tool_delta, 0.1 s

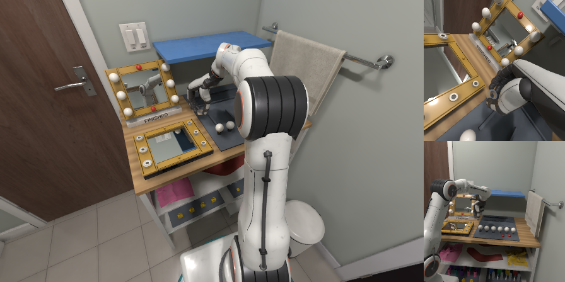R -54 486 701, 2 100 -4, -80 4 60, 25, tips 22 43 176, 33 90 177, 9 91 178, -14 61 80, -31 59 72. Base. Head -20 45. Camera 584, 0 71 71, 100 0 0

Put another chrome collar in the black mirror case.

R532517500498499509485t500508498i499497499m500495498r500500500l501500500 B500500500 E500500
